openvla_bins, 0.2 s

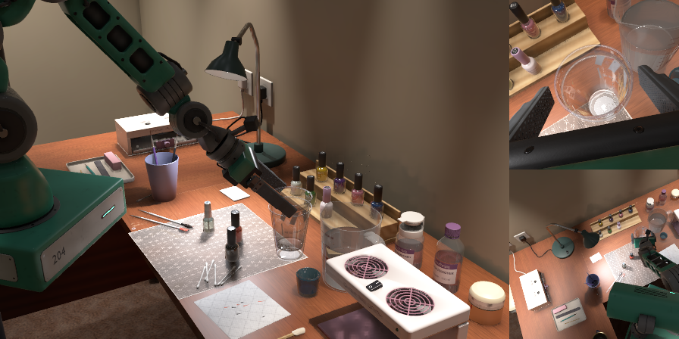R 61 58 1282, 71 60 37, 13 40 -91, 106. Camera 713, -1 -91 -40

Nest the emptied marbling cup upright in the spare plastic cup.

128 128 128 128 128 128 255
